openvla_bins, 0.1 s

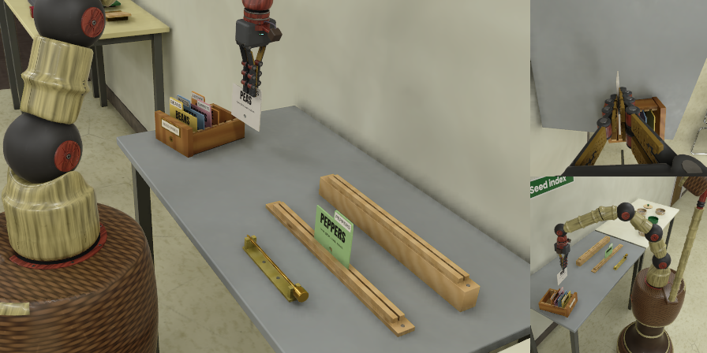R -33 -230 1624, -7 86 51, -78 27 -56, 2. Base. Camera 775, 4 -88 -48

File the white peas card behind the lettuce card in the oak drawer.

116 120 140 128 128 128 0 128 128 128
